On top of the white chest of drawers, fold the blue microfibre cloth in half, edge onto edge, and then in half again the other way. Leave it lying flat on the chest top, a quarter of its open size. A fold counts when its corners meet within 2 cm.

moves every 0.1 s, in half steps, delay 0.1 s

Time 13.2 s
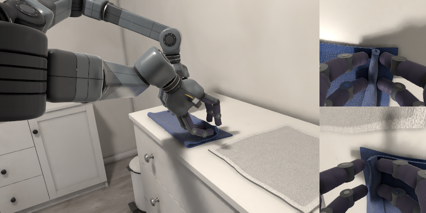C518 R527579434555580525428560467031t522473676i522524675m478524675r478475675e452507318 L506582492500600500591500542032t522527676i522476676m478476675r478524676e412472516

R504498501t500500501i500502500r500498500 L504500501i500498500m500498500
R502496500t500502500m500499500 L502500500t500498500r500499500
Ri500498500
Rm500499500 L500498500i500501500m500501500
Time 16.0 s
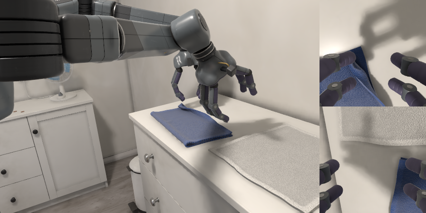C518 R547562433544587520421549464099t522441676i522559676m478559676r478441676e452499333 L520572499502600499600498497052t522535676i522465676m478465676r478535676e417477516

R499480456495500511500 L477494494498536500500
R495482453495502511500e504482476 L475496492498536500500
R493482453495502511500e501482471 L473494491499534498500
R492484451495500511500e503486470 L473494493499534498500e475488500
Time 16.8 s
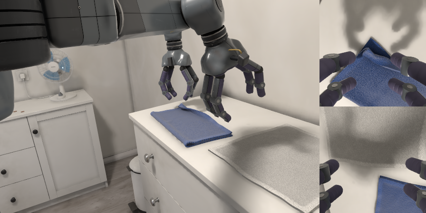C518 R544555411531594514414534462099t522441676i522559676m478559676r478441676e453494319 L508570495503600497583495445052t522535676i522465676m478465676r478535676e407471516

R488488448495500511500 L469498492498536500500
R488490448495502511500 L471498493498536500500
R488494450495502511500e497488470 L473498493500534500500
R486496451495500511500 L473498491500534500500e475498500
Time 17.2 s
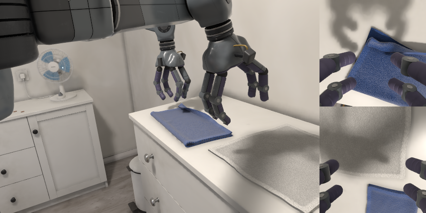C518 R541554399523597511411526461099t522441676i522559676m478559676r478441676e453493312 L502570494503600495565494424052t522535676i522465676m478465676r478535676e401469516

R487494451495500511500 L471498491499536498500
R487496455495500511500 L473498491499536498500
R487496460496500509500 L477500494500532500500
R492500475497500505500 L486500497500520500500
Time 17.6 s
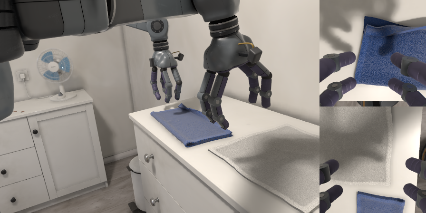C518 R538553389516598507410518460099t522441676i522559676m478559676r478441676e452492306 L496570492503600494543493410052t522535676i522465676m478465676r478535676e396468515

hold
R500502500500500502500
R500500502
L503502495500500502500
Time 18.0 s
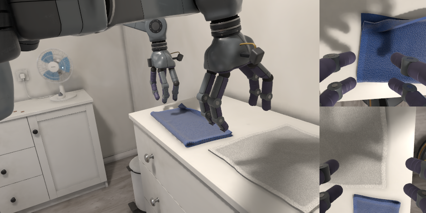C518 R538553388515599507410516460099t522441676i522559676m478559676r478441676e452492306 L496570492503600494540493409052t522535676i522465676m478465676r478535676e396468515

L522506460499504504500
L543510426500506506500
L554518410502508509500
L554522410500508508500
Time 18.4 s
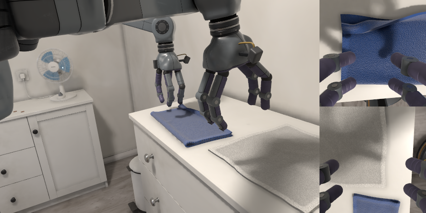C518 R538553388515599507410516460099t522441676i522559676m478559676r478441676e452492306 L503572479498600494536495407052t522535676i522465676m478464676r478535676e409474516

L550522424500508508500
L548524442500508506500
L544530457
L538532472
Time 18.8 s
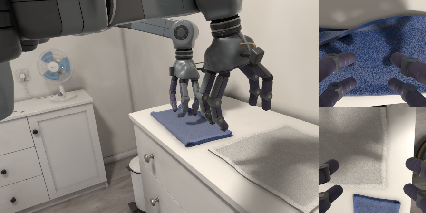C518 R538553388515599507410516460099t522441676i522559676m478559676r478441676e452492306 L514578465493600494532496405052t522535676i522465676m478464676r478535676e427485515

L521522499500500500500
L505510522
L497502538
L494500548
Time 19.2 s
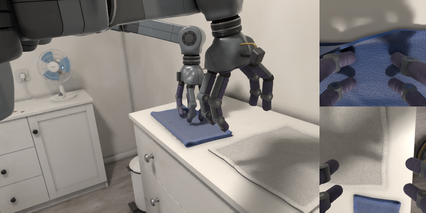C518 R538553388515599507410516460099t522441676i522559676m478559676r478441676e452492306 L517581469492599494532497405052t522536676i522465676m478464676r478535676e429487515

L495500552
L496500548
L494500548
L494500550e483492504
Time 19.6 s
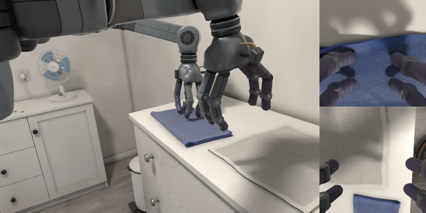C518 R538553388515599507410516460099t522441676i522559676m478559676r478441676e452492306 L516582480493600494532496405052t522536676i522465676m478464676r478535676e424483516

L491498551e478492505
L492498549
R500500500 L493498552
L494496550
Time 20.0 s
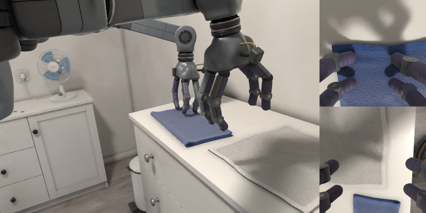C518 R538553388515599507410516460099t522441676i522559676m478559676r478441676e452492306 L514581491493600494532496405052t522535676i522465676m478464676r478535676e421481516

L492484541
L484472531
L473458518501500496500
L459452506500500494500
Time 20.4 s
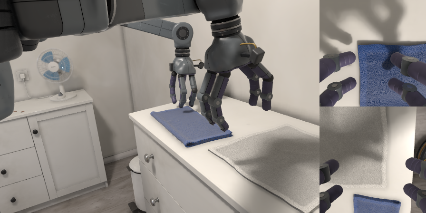C518 R538553388515599507410516460099t522441676i522559676m478559676r478441676e452492306 L510576499494600494532496405052t522536676i522465676m478464676r478535676e414476517

L438460484499500489500
L428476467500500485500e407456493
L451488475
L482496489
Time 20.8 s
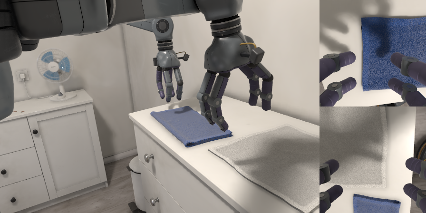C518 R538553388515599507410516460099t522441676i522559676m478559676r478441676e452492306 L498570494503600494531494405052t522536676i522465676m478464676r478535676e398468515

hold
hold
hold
L498498500
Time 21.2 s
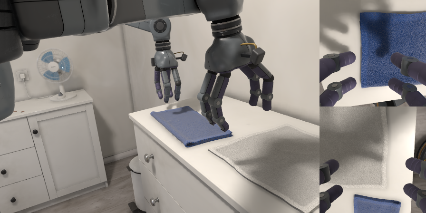C518 R538553388515599507410516460099t522441676i522559676m478559676r478441676e452492306 L498570494501600494531493405052t522535676i522465676m478464676r478535676e398468515

hold
L498498500
hold
hold
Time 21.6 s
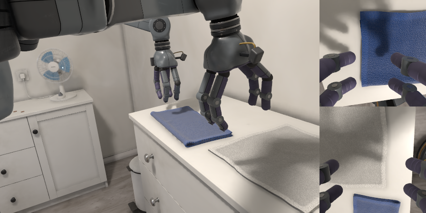C518 R538553388515599507410516460099t522441676i522559676m478559676r478441676e452492306 L498570494502600494531493405052t522535676i522465676m478464676r478535676e398468515

hold
L498498500
R499498496 L507498479
R503500488 L523500442502498500500
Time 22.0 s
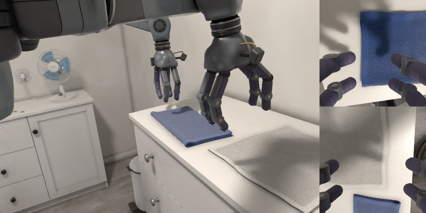C518 R538553388515599507410516460099t522441676i522559676m478559676r478441676e452492306 L498570492502600493531493405052t522535676i522465676m478464676r478535676e399468515

R508502484 L537502412506498501500
R509502482 L541502401506500501500
R509500482 L542502397506500501500
R507498481 L540502397506498501500
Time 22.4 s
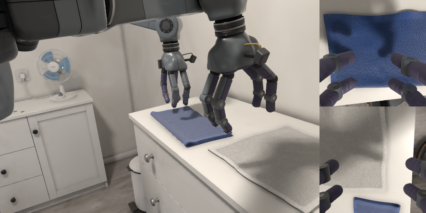C518 R540553384515599507410516460099t522441676i522559676m478559676r478441676e452492304 L507570472500600497532497405052t522535676i522465676m478464676r478535676e414475516

R504498483 L540502399504498501500
R506500483 L539504403504500501500
R506500483 L539506405506500501500
R506500483 L535506410506500501500
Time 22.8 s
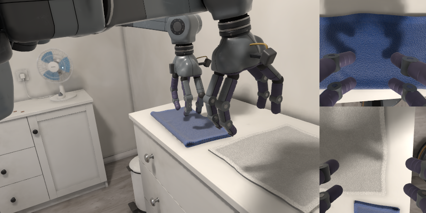C518 R541553381515599507410516461099t522441676i522559676m478559676r478441676e451492302 L516571451499600501533502406052t522535676i522465676m478464676r478535676e433490513

R505500487 L533506420504500499500
R503500488 L526508430504498499500
R500498492 L520510445506498501500
R501498496 L515510456
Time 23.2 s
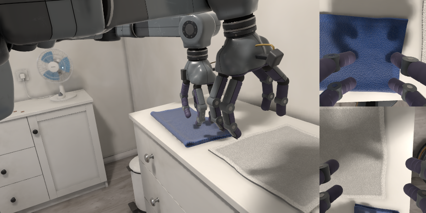C518 R542553378515599507410516460099t522441676i522559676m478559676r478441676e451493301 L522573435497600505534506406052t522535676i522465676m478464676r478535676e448503506

L512520470502500500500e525518482
R500500500e500494500 L507538481
Re500494500 L503544488
L499538496500500498500
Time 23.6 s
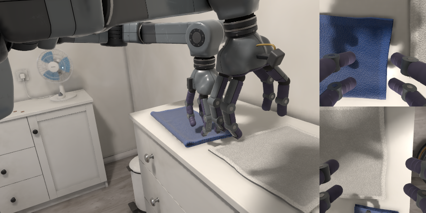C518 R542553378515599507410516460099t522441676i522559676m478559676r478441676e451492301 L524580430497600506534507406052t522536676i522465676m478464676r478535676e452506502

L498526500
L500516500
L500510500
hold
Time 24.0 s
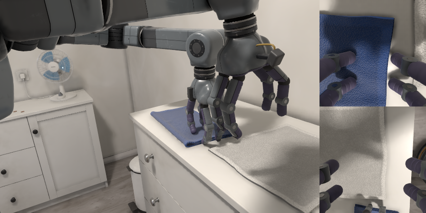C518 R542553378515599507410516460099t522441676i522559676m478559676r478441676e451492301 L524584430498600507534507406052t522536676i522465676m478464676r478535676e452507502

hold
Lt500496500i500504500m500504500r500495500
Lt500495500i500505500
Lt500495500m500504500r500495500
Lt500495500i500505500m500504500r500494500
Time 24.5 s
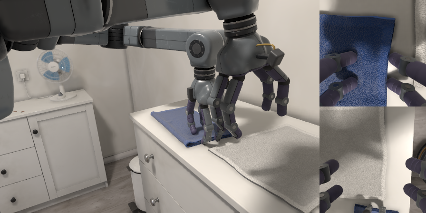C518 R542553378515599507410516460099t522441676i522559676m478559676r478441676e451492301 L524584430498600507534507406044t522531676i522468676m478467676r478531676e452507502

Lt500495500i500505500m500504500r500494500
Lt500495500i500505500m500504500r500494500
Lt500495500i500505500m500504500r500494500
Lt500495500i500505500m500504500r500494500
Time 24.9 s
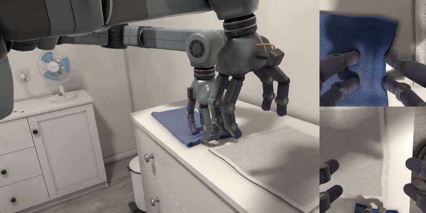C518 R542553378515599507410516460099t522441676i522559676m478559676r478441676e451492301 L524584430498600507534507406034t522525676i522472676m478471676r478525676e452507502

Lt500495500i500505500m500504500r500494500
Lt500495500i500505500m500504500r500494500
Lt500495500i500505500m500504500r500494500
Lt500495500i500505500m500504500r500494500
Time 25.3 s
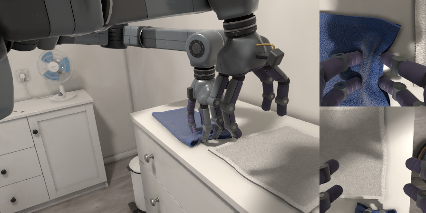C518 R542553378515599507410516460099t522441676i522559676m478559676r478441676e451492301 L524584430498600507534507406024t522519676i522476676m478475676r478518676e452507502

Lt500495500i500506500m500504500r500494500
Lt500495500m500504500r500494499
Lt500495500i500506499m500504500r500494499
Lt500495500i500507499m500504500r500494499
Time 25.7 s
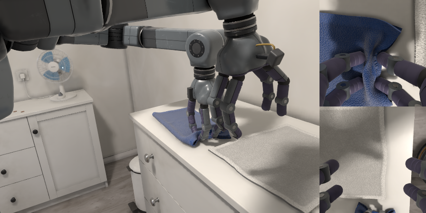C518 R542553378515599507410516460099t522441676i522559676m478559676r478441676e451492301 L524584430498600507534507406014t522513676i522480676m478478676r478512676e452507502

Lt500495500m500505500r500495500
Lt500495500i500506500m500505500r500495500
Lt500494500i500506500m500505500r500495500
Lt500494499i500502499m500506499r500494499
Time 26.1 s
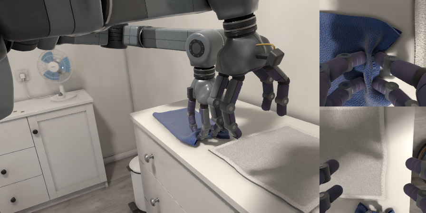C518 R542553378515599507410516460099t522441676i522559676m478559676r478441676e451492301 L524584430498600507534507406008t522509677i522482677m478481677r478508677e452507502

Lt500498499m500507499r500494499
hold
Lt500494497i500510496m500507497r500492496
Lt500484493i500523491m500521491r500479489
Lt500476488i500535483m500533483r500468480
Lt500474486i500538480m500536480r500464477
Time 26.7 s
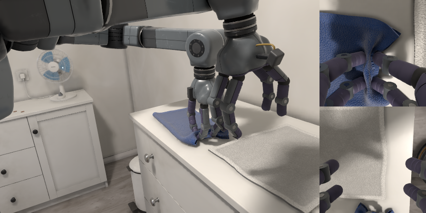C518 R542553378515599507410516460099t522441676i522559676m478559676r478441676e451492301 L524584430498600507534507406005t522507676i522482676m478483676r478505676e452507502

L498500500t500475486
L498482501
L499460506r500466478
L496442516496500499500m500535481
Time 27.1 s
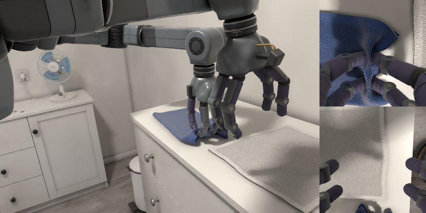C518 R542553378515599507410516460099t522441676i522559676m478559676r478441676e451492301 L524580431498600506534507406004t522506676i522483676m478484676r478504676e452506503

L489430526494500499500
L486426538492500498500
L481432549492500498500
L477448560494498499500
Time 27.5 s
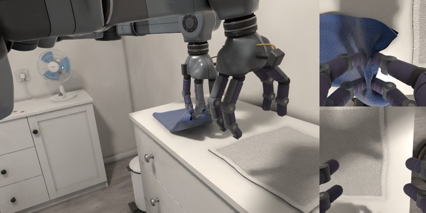C518 R542553378515599507410516460099t522441676i522559676m478559676r478441676e451492301 L521565439500600501534501406004t522506676i522483676m478484676r478504676e442497509

L471468567498496500500
L470484571500494502500
L468496570500494502500
L471518565
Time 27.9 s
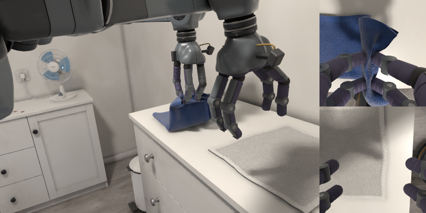C518 R542553378515599507410516460099t522441676i522559676m478559676r478441676e451492301 L514560454500600500538500407004t522506676i522483676m478484676r478504676e428485515

L475540560500496500500e454474509
L480552553e466482506
L485552544500498500500
R500500498 L485548535
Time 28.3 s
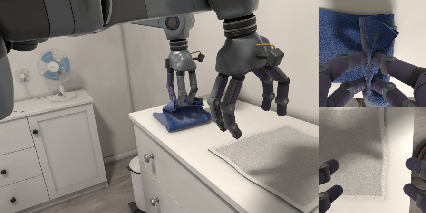C518 R542553378515599507410516460099t522441676i522559676m478559676r478441676e451492301 L510571466500600500540500408004t522506676i522483676m478484676r478504676e420479516

L486538531
L487526528
L489516526
L494506515
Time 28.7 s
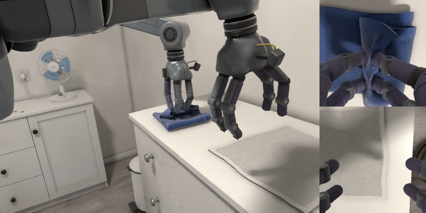C518 R542553378515599507410516460099t522441676i522559676m478559676r478441676e451492301 L507577472500600500540500408004t522506676i522483676m478484676r478504676e417477516

hold
L500500500
hold
hold
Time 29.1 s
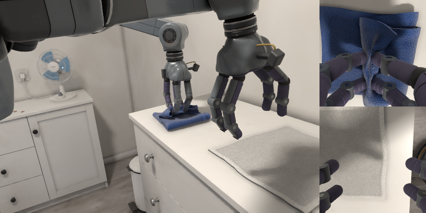C518 R542553378515599507410516460099t522441676i522559676m478559676r478441676e451492301 L507577473500600500540500408004t522506676i522483676m478484676r478504676e416477516

hold
hold
L500500500
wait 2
L498500510
L495502519
L494502523500498500500
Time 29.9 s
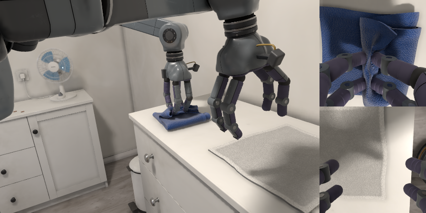C518 R542553378515599507410516460099t522441676i522559676m478559676r478441676e451492301 L507578474500600500540500408004t522506676i522483676m478484676r478504676e415476516

L492500523
L495500521
L495500519
L495500513
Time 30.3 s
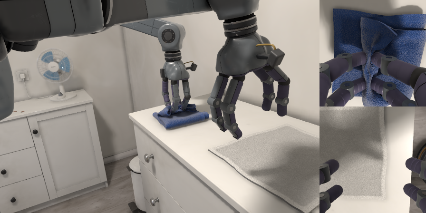C518 R542553378515599507410516460099t522441676i522559676m478559676r478441676e451492301 L505578479500600500541500409004t522506676i522483676m478484676r478504676e413474516

hold
L500500500
hold
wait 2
Lt500479488i500534483m500532484r500470481
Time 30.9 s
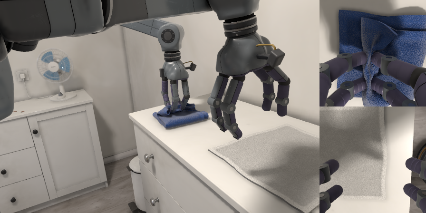C518 R542553378515599507410516460099t522441676i522559676m478559676r478441676e451492301 L505578481500600500541500409004t522506676i522483676m478484676r478504676e413474516

Lt500494494i500519491m500517492r500489491
Lt500511499i500500498m500499499r500511499
Lt500517500i500493500m500493500r500519500
Lt500516501i500490501m500490501r500519501
Lt500511501i500491501
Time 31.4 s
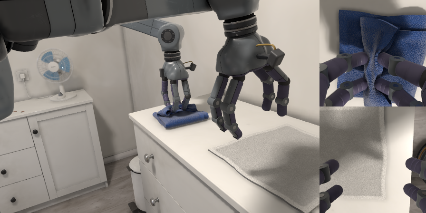C518 R542553378515599507410516460099t522441676i522559676m478559676r478441676e451492301 L505578480500600500541500409023t522522675i522479675m478480675r478520675e413474516

Lt500503501i500497501m500496501r500505501
Lt500499500m500499500r500500501
L496502509t500508500i500491500m500491500r500508500
L489506526t500513500i500487500m500487500r500512500
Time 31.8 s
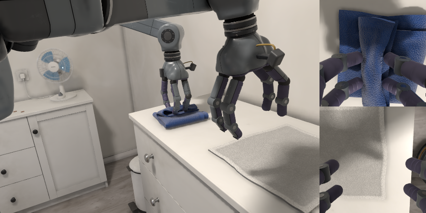C518 R542553378515599507410516460099t522441676i522559676m478559676r478441676e451492301 L505578481500600500540500409032t522526676i522475676m478475676r478526676e412473516

L483506543
L479504550r500507500
L480496548t500504500i500495500m500495500r500505500
L484488539t500511500i500488500m500488500r500512500
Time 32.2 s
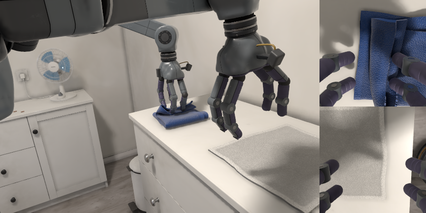C518 R542553378515599507410516460099t522441676i522559676m478559676r478441676e451492301 L501579491500600500540500409057t522538676i522463676m478463676r478537676e407470516

L489470528t500511500i500488500m500488500r500512500
L491446518e472490497
L493448511
L497474505m500498500
